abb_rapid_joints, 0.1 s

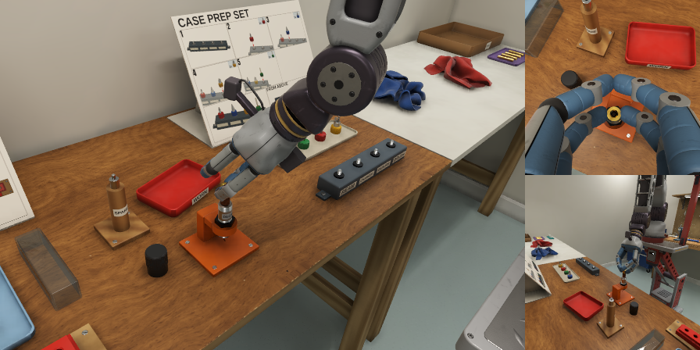R joints -23 35 140 1 -34 90, 654 198 150, 58 24 -78, 38 -92 0, 0, tips 19 -5 147, 18 8 146, -18 14 147, -18 -12 147. Torso joints 554. Camera 272 513 500, 56 -60 -57, -69 -72 8
MoveAbsJ [-23.3,35.4,140.0,1.1,-34.1,89.7], vmax, fine, tool0;
g_MoveTo 0.0;
Set_thumb [18.5,-4.9,146.6];
Set_index [18.4,7.8,146.4];
Set_middle [-18.4,14.4,147.1];
Set_ring [-18.4,-12.1,147.1];
Set_torso [554.3];

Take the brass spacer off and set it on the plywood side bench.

MoveAbsJ [-22.4,33.1,140.7,0.7,-32.5,89.7], vmax, fine, tool0;
Set_thumb [18.5,-1.8,145.4];
Set_index [18.4,3.6,145.0];
Set_middle [-18.4,7.1,144.4];
Set_ring [-18.4,-4.7,144.6];
